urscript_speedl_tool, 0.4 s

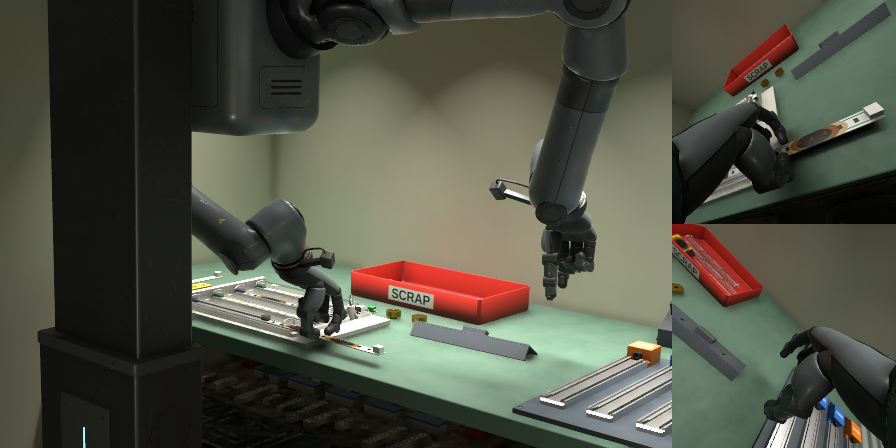R 357 339 1504, -1 100 0, 52 1 85, 46, tips 17 4 122, 27 89 124, 6 44 74, -13 40 67. L -17 451 1574, 0 100 -2, -50 -2 -86, 3, tips 17 -33 107, 25 -61 109, 6 -44 68, -13 -40 60. Base. Camera 1331, 0 16 99, 100 -2 0

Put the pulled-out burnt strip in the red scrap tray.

speedl(in_tool([0.000, 0.000, 0.000, 0.00, 0.00, 0.00]), a=5) # right
rq_move(133) # right
set_thumb([0.000, 0.000, 0.000]) # right
set_index([0.000, 0.000, 0.000]) # right
set_middle([0.000, 0.000, 0.000]) # right
set_ring([0.000, 0.000, 0.000]) # right
speedl(in_tool([0.006, 0.001, -0.001, 0.00, 0.00, 0.00]), a=5) # left
rq_move(255) # left
set_thumb([0.000, 0.000, 0.000]) # left
set_index([0.000, 0.000, 0.000]) # left
set_middle([0.000, 0.000, -0.004]) # left
set_ring([0.000, -0.003, -0.002]) # left
set_base([0.000, 0.000, 0.000])
